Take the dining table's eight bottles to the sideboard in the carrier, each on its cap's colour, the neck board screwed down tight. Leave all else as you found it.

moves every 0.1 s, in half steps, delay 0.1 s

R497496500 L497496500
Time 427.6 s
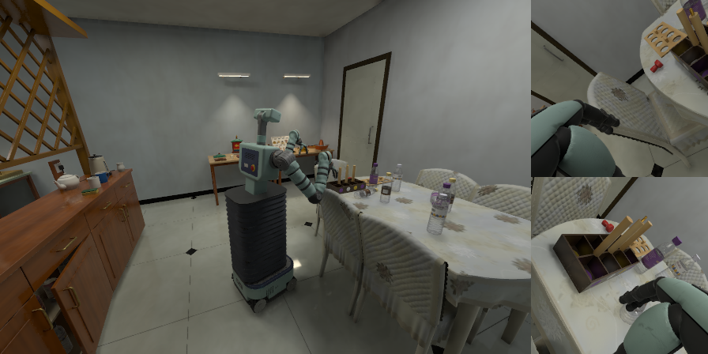C519 R615624595500600500582500557081t513490603i518589604m503590605e571635540 L579595684500600500418500443080t513510603i518411604m503410605e524611651

R497490500e512482480 L497490500e495496513
R497474500e527448444 L494476500e489484527
R496458498501500499500e533414427 L493458498501500499500e482468539
R493448498e533394427 L493446498e481454543
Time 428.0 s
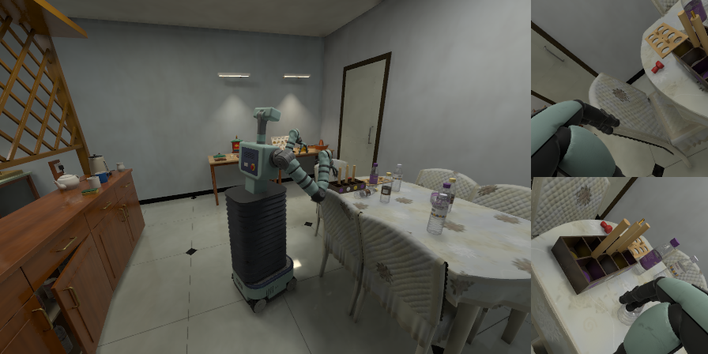C519 R615621595500600500582500557081t513490603i518589604m503590605e574630534 L579591684500600501418500443080t513510603i518411604m503410605e524609653

R494446500e531390440 L494446500e481450543
R497452500e521402455 L496454501e479452545
R499458501e512416466 L497460503e476454545
R499462501e508422473 L499462501e476454542
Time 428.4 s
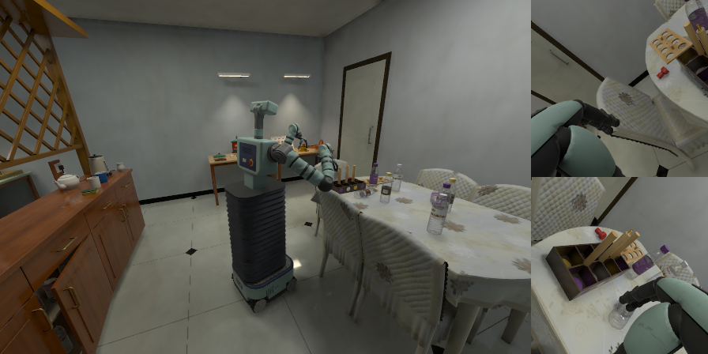C519 R615609595500600501582499557081t513490603i518589604m503590605e582602519 L578579684500600501418501443080t513510603i518411604m503410605e519596663

R499462501e509418475 L499464501e473452545
R497466500500500500500e509414475 L496468501e466450560
R497478500e506424478 L496480501e460450571
R497492500e506450483 L497494503497500500500e469468557
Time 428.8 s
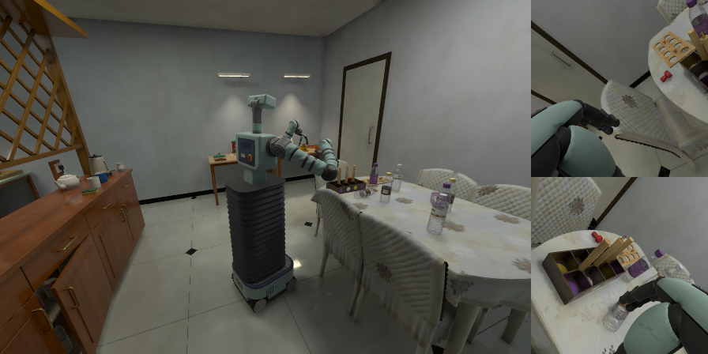C519 R615603595500600500582499557081t513490603i518589604m503590605e583588514 L579573684500600501418501443080t513510603i518411604m503410605e514588671

Le488488528
hold
hold
hold
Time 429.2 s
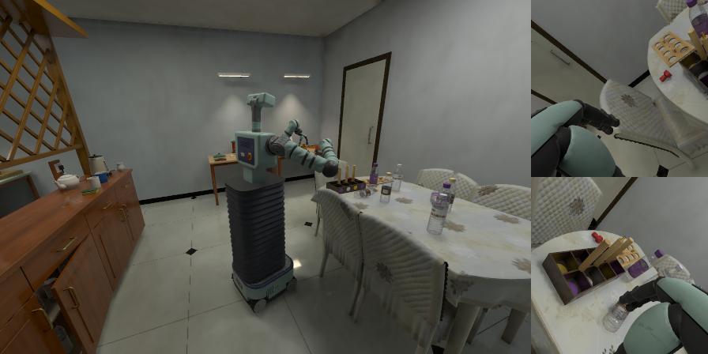C519 R615603595500600500582500557081t513490603i518589604m503590605e584581511 L579574684500600500418500442080t513510603i518411604m503410605e510584679

B500500499
B500498494
R496496501499500501500 B501495486
B502492478
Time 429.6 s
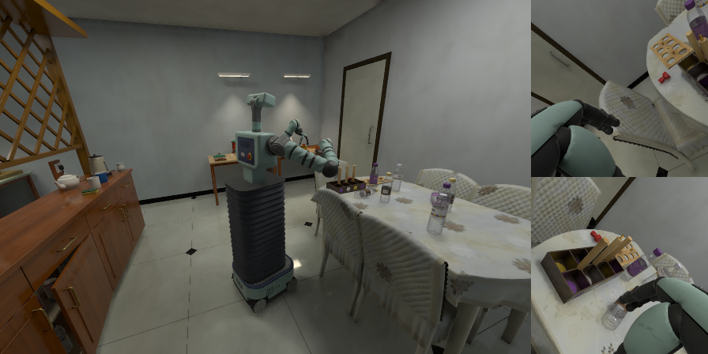C519 R615603593500600500583500556081t513490603i518589604m503590605e583581510 L580574683500600500417500444080t513510603i518411604m503410605e511584678

B502490470
B502488462
B503485455
L494494497 B503482448
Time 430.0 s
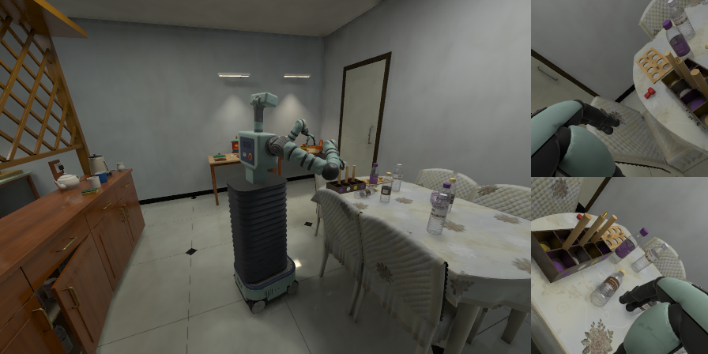C519 R619603576499600500588501547081t513490603i518589604m503590605e579581498 L593574668500600500412500452080t513510603i518411604m503410605e522584672

B503480442
B504479437
B504478432
B504476428
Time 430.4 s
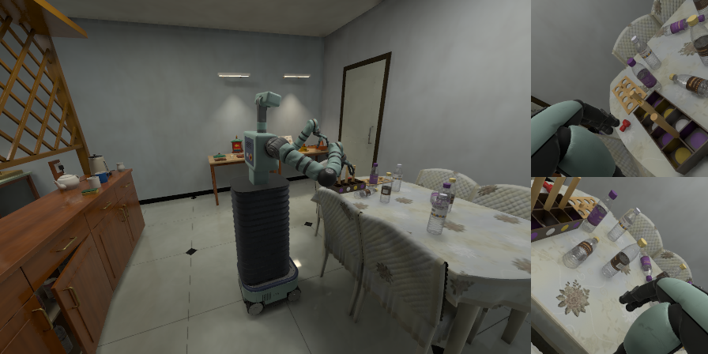C519 R621603543500600500595500530081t513490603i518589604m503590605e569581476 L613573639500600500405500470080t513510603i518411604m503410605e543584656

B504474425
B504473422
B504473420
B504473419
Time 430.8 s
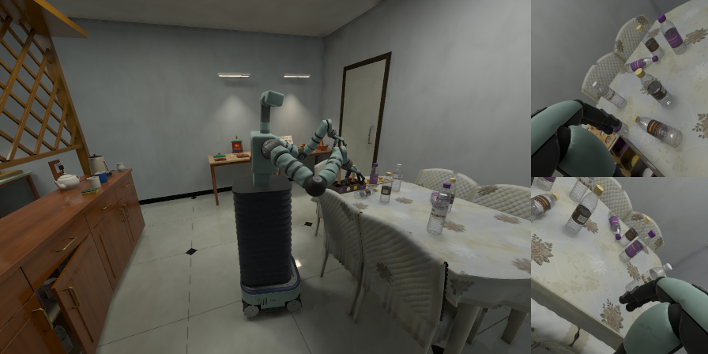C519 R615603502499600500600501506081t513490603i518589604m503590605e548581449 L629574597500600500400500493080t513510603i518411604m503410605e565584631

B504473419
B504473420
B504474423
B504475425
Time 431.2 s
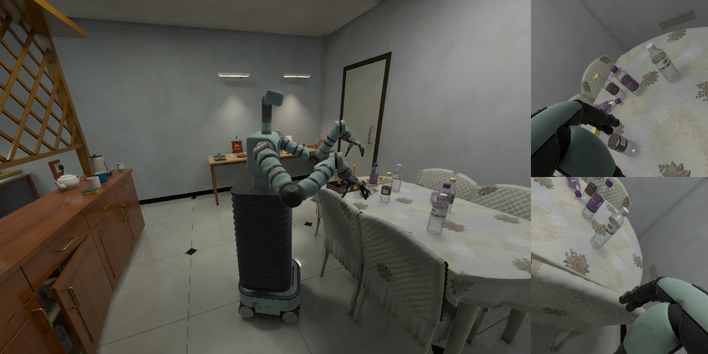C519 R598603462500600500598500482081t513490603i518589604m503590605e520581427 L635573550500600500402500518080t513510603i518411604m503410605e582584599

B504476428
B503477432
B503479437
B503481442
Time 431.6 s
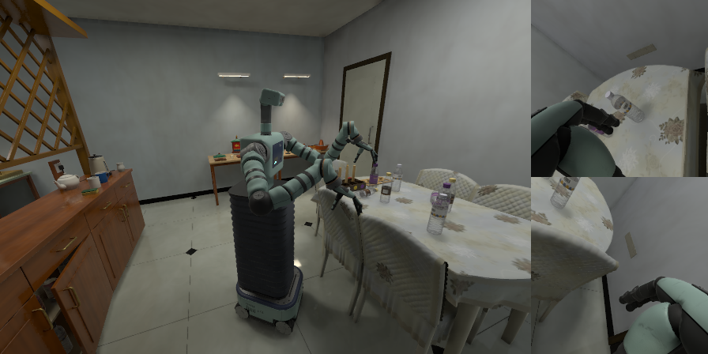C519 R575603431500600501592501461081t513490603i518589604m503590605e491581414 L631574509500600500408500539080t513510603i518411604m503410605e589584567

B503483449
B503485455
B503487462
B502490470
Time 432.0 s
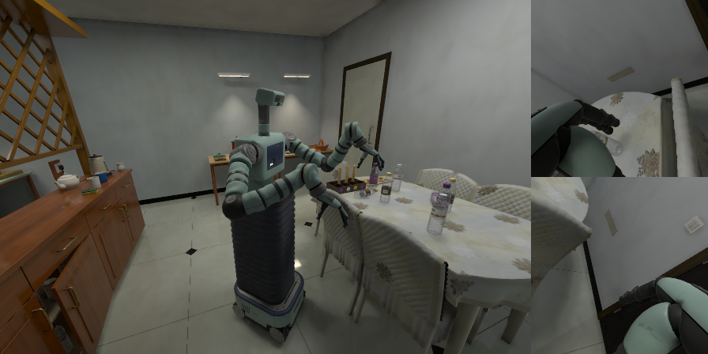C519 R555603413500600501585500447081t513490603i518589604m503590605e468581408 L623573481500600500415500552080t513510603i518411604m503410605e590584544

B501493478
B501495486
hold
hold
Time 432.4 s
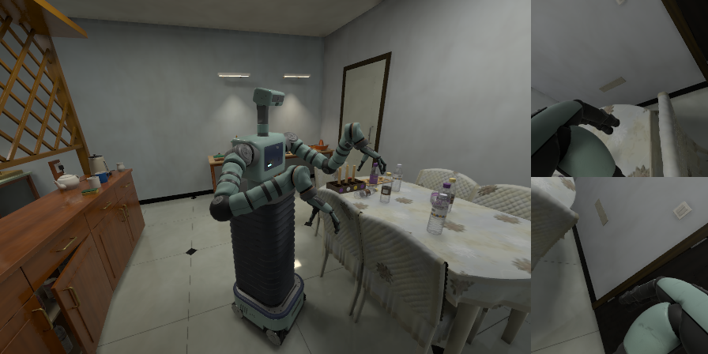C519 R547603406500600501581500442081t513490603i518589604m503590605e458581407 L618573471500600500418500557080t513510603i518411604m503410605e590584533

hold
hold
hold
hold
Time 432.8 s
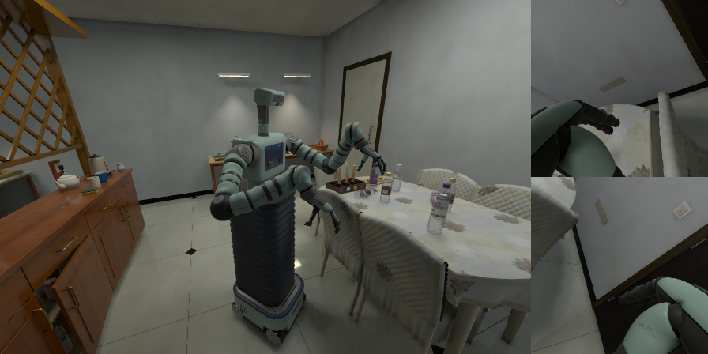C519 R547603407500600500582500442081t513490603i518589604m503590605e458581407 L619573471500600500418500557080t513510603i518411604m503410605e590584533

B501501498
B506504489
B513509477
B520514464
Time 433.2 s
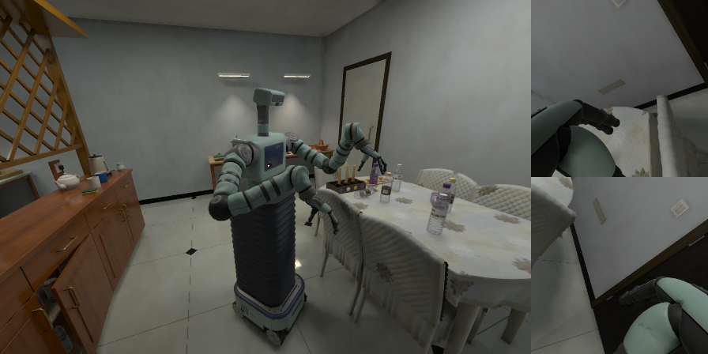C519 R545603405500600500579500439081t513490603i518589604m503590605e457581408 L618573467500600500420500560080t513510603i518411604m503410605e593584530

B526518453
B532522444
B536525436
B539526430
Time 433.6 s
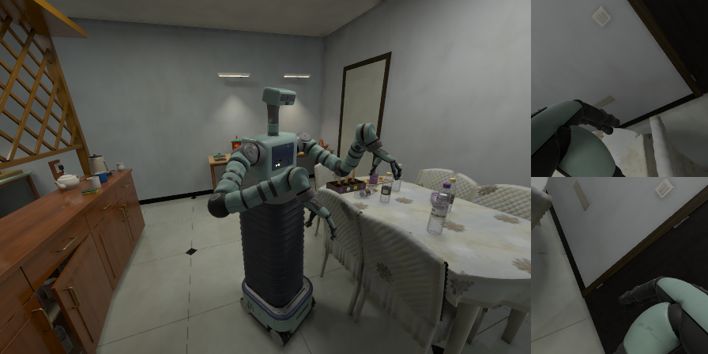C519 R542603398500600500570500429081t513490603i518589604m503590605e455581413 L623573449500600500429500571080t513510603i518411604m503410605e604584518

B541527427
B542527426
B542527427
B539526431
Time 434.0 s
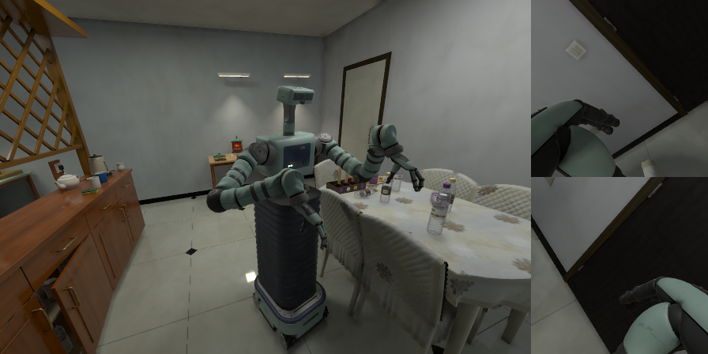C519 R531603387500600500550500413081t513490603i518589604m503590605e450581425 L623573416500600500450500586080t513510603i518411604m503410605e623584484

B535524437
B531521445
B526517454
B519513465
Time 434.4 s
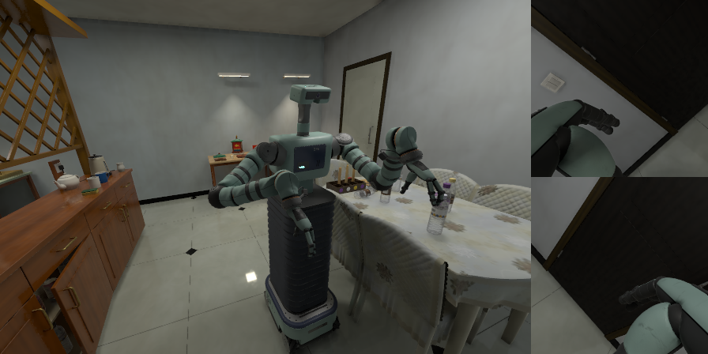C519 R524603382500600501535501406081t513490603i518589604m503590605e449581431 L619574395500600500464500593080t513510603i518411604m503410605e628584466

B512509478
B505504491
hold
hold
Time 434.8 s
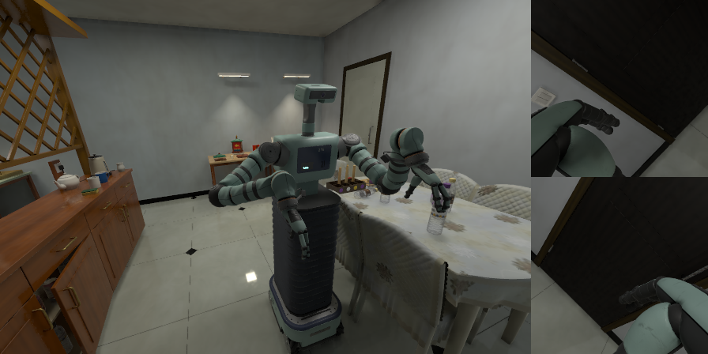C519 R520603380500600501530501405081t513490603i518589604m503590605e449581435 L616574388500600500469500595080t513510603i518411604m503410605e630584455

hold
hold
hold
hold
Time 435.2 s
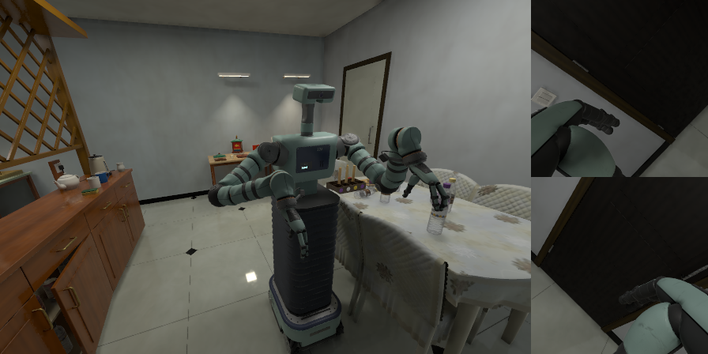C519 R520603380500600501530500405081t513490603i518589604m503590605e449581434 L616573389500600500469500595080t513510603i518411604m503410605e631584456

hold
hold
hold
Li499500500m500504500
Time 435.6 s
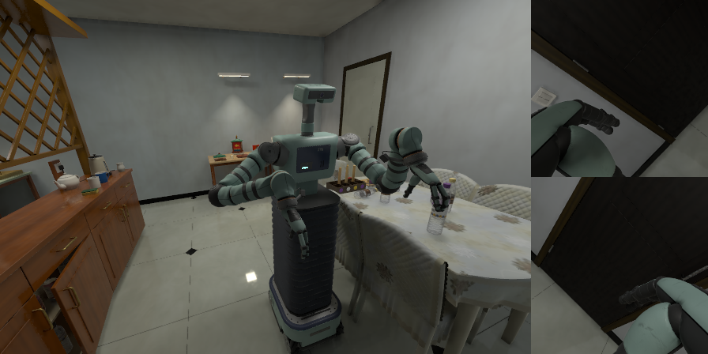C519 R520603381500600500530500405081t513490603i518589604m503590605e449581434 L616573389500600500469500595080t513510603i518411604m503410605e630584456

Li498500500m500524497
Li496500500m501545480
Li496500500m501545466
Lm501528462
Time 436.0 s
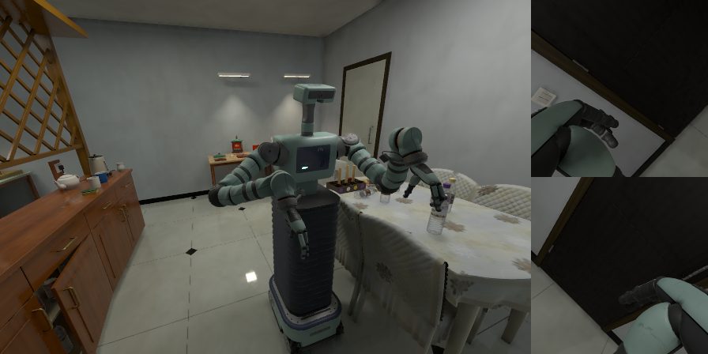C519 R520603380500600501530500405081t513490603i518589604m503590605e449581434 L616573389500600500469500595069t513510603i515411604m505446595e631584456

Lm500509477
Lm501503492
Lm500501496
L503498503
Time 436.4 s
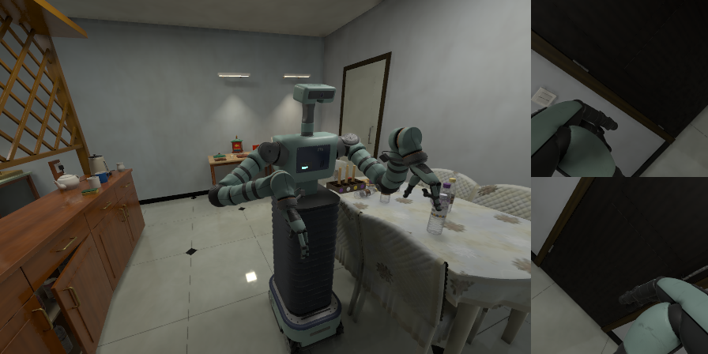C519 R520603380500600500530500405081t513490603i518589604m503590605e449581434 L616573389500600500469500595060t513511603i513412604m505463565e630584456

L513504505500496503500
L541520511501486510500
L584544522502470517500
L628570538504452524500
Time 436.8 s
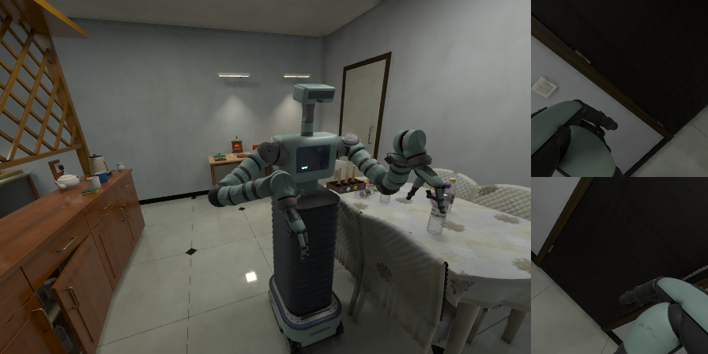C519 R520603380500600501530500405081t513490603i518589604m503590605e449581434 L622577390495600501462498592060t513511603i513412604m505464562e632586457

L667592562505438528500e570562582
L694604594502426528500e582564609
L709604629502416523500e580562633
L713592662500410514500e574550650
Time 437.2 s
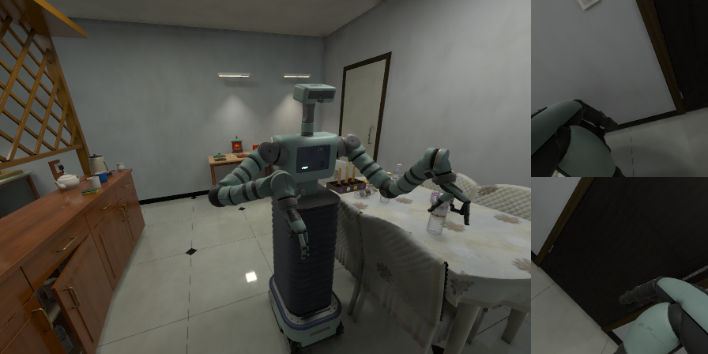C519 R520603380500600501530500405081t513490603i518589604m503590605e449581434 L659598406474597494424483562060t513511603i513412604m505464562e647599476

L704568687498410504500e567532663
L685540702497414494500e557512667
L658508700498422486500e544492659
L627482683499434479500e534476639
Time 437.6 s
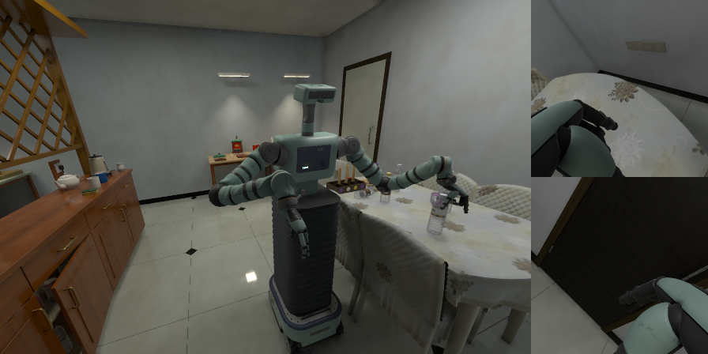C519 R520603381500600500530500405081t513490603i518589604m503590605e449581434 L703612447482595476402482503060t513511603i513412604m505464562e661607511

L597464654499448476500e523468617
L567460616498462477500e516466590
L541464577500474483500e510472560
L520476541502486490500e506484530
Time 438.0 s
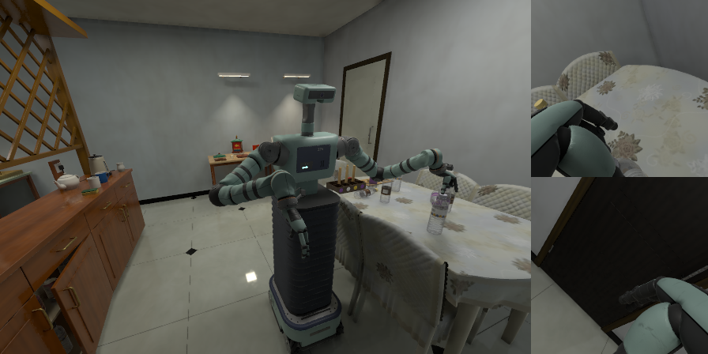C519 R520603381500600500530500405081t513490603i518589604m503590605e449581434 L723605477507596472405497468060t513511603i513412604m505464562e667601538

L507490516
hold
hold
hold
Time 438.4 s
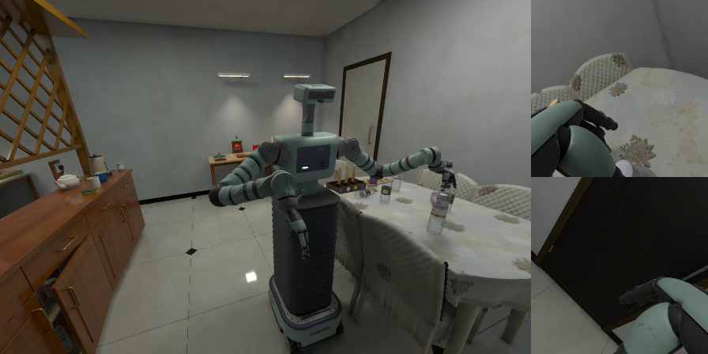C519 R520603380500600501530500405081t513490603i518589604m503590605e449581434 L725603481510596473407500464060t513511603i513412604m505464562e667599542

hold
hold
L497494503
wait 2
Li500501500
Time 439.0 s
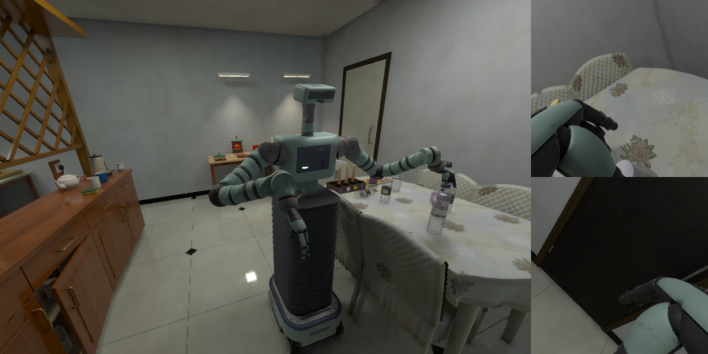C519 R520603381500600500530500405081t513490603i518589604m503590605e449581434 L724603481510596473407500464060t513511603i513412604m505464562e667599542

L497504500t500494501i500506501
L497510500499500499500t500489501i500511501
L499512501t500488501i500510500
L497510503t500487500
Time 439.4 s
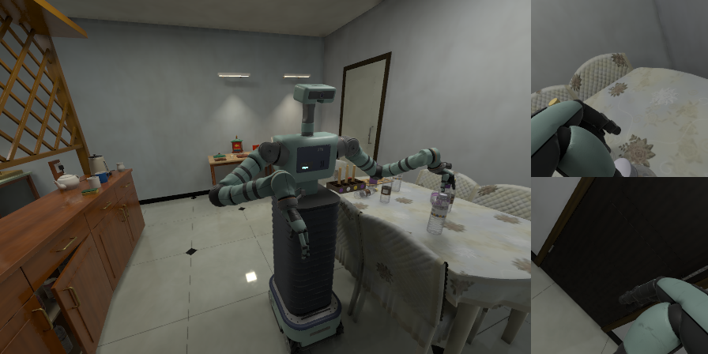C519 R520603381500600500530500405081t513490603i518589604m503590605e449581434 L724605481511596472407500464047t513503604i513422607m505464562e667599542

L497504503t500489500i500507499
Lt500494500i500503500
Lt501481498i501518498m501500498
Lt500498500i500503500m501500500
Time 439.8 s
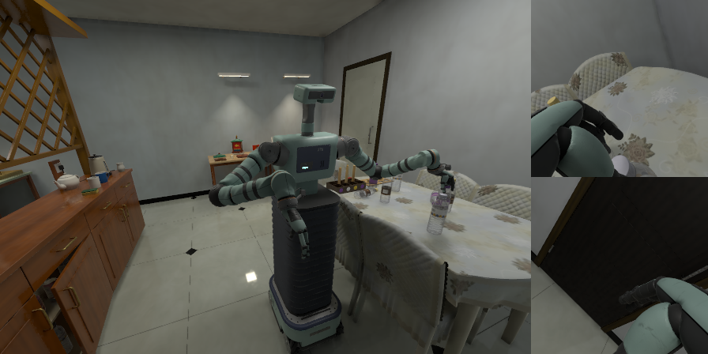C519 R520603381500600500530500405081t513490603i518589604m503590605e449581434 L724606481511595472407500464032t513491605i513430606m505464562e666600543

L498498504t500488498i500513498m500500499
L501500516t499506500i499494500m500500501
L502500528
L503504538
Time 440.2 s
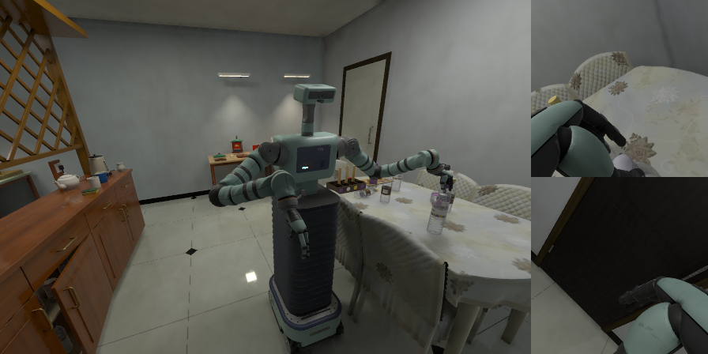C519 R520603380500600500530500405081t513490603i518589604m503590605e449581434 L725606483511595472407500464021t513484604i513438605m505464562e666600544

L505512543
L505524526
L503532506500500500500
L502530496
